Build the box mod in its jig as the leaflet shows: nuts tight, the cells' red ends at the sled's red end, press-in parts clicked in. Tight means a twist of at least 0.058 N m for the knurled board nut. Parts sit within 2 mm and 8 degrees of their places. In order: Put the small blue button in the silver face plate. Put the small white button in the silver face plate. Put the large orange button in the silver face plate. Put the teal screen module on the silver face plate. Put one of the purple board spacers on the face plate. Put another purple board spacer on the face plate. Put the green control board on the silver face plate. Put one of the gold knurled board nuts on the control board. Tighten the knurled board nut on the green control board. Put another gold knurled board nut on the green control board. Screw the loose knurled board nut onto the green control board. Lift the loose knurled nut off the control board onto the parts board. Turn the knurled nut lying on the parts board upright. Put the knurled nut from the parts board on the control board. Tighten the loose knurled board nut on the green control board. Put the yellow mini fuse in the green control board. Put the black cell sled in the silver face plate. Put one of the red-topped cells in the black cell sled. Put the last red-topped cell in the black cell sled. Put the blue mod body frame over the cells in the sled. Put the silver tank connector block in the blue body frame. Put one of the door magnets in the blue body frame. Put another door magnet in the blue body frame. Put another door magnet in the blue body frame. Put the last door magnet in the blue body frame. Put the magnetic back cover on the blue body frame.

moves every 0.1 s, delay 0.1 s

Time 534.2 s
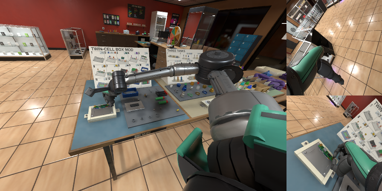C536 R460588347496600504438494578000t517536606i520556608m506544572r490541565l478540558e562521330 L366524246500600499595500470096t515512623i521394624m504394625r487393622l472396602e391525169 E460530

Rt501499499i499502499
Rt501497499i499505499
hold
Rt497498500i503503500
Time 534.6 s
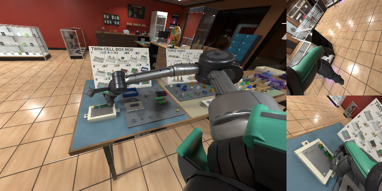C536 R460588347496600503438495578002t518535605i519558607m506544572r490541565l478540558e562521330 L365524246500600499595500470096t515512623i521394624m504394625r487393622l472396602e391525169 E460530

Rt493500500i507499500
Rt490501500i508497500
Rt493502500i506496500
Rt497503500i501495500
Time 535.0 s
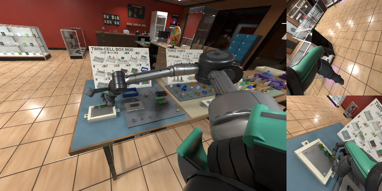C536 R460588347496600503438495578001t509535605i527557607m506544572r490541565l478540558e562521330 L366524246500600499595500470096t515512623i521394624m504394625r487393622l472396602e391525169 E460530

Rt502505499i497494499
Rt505507499i496493498
Rt505505500
Ri497496498
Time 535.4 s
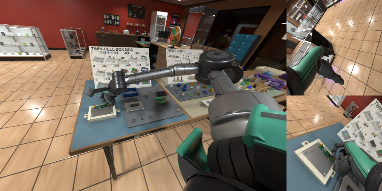C536 R460588347496600504438494578000t510538606i525553608m506544572r490541565l478540558e562521330 L366524246500600499595500470096t515512623i521394624m504394625r487393622l472396602e391525169 E460530

Rt505503499
Rt505503498i496497497
Rt506503498
Ri497496497
